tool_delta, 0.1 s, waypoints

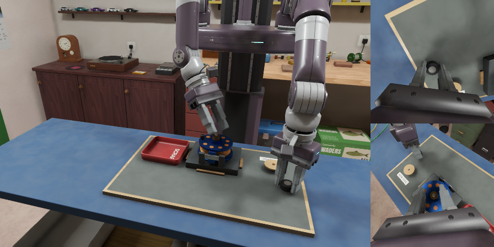R 93 321 665, 40 77 -50, -78 0 -62, 36. L 258 408 534, -1 100 0, -69 -1 72, 31. Base. Camera 441, 0 42 91, 100 -1 0

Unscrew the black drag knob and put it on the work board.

R494501506502500499500 L501500506500500500490 B500500500
